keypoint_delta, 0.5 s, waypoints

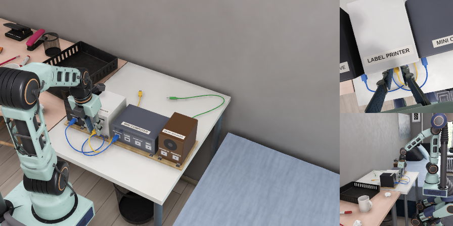R -255 1004 1030, 9 98 16, 90 -1 -43, 28. Base. Camera 1815, 2 66 75, 100 -4 0

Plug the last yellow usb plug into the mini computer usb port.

R494459488499500499500500501 B500500500
